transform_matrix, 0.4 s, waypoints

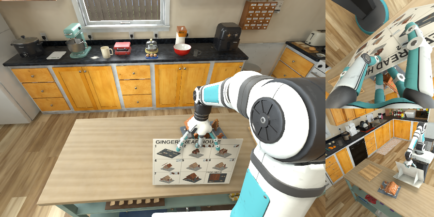R 437 12 1179, -21 1 -98, 98 0 -21, 0, tips 0 -7 145, 89 -29 145, 5 5 147, -6 5 147, -90 -29 145. Base. Camera 25 185 1795, 73 -2 -68, -3 -100 0
matrix: -0.002 0.978 -0.210 0.437 1.000 0.004 0.010 0.012 0.011 -0.210 -0.978 1.179; gripper: 0.000; thumb: 0.000 -0.007 0.145; index: 0.089 -0.029 0.145; middle: 0.005 0.005 0.147; ring: -0.006 0.005 0.147; little: -0.090 -0.029 0.145
base: 0.000 0.000 0.000

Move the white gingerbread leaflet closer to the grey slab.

matrix: -0.011 0.977 -0.211 0.424 1.000 0.011 0.000 -0.153 0.002 -0.211 -0.978 1.180; gripper: 0.019; thumb: 0.000 0.015 0.128; index: 0.090 -0.029 0.145; middle: -0.011 -0.016 0.127; ring: 0.011 -0.015 0.127; little: -0.089 -0.029 0.145
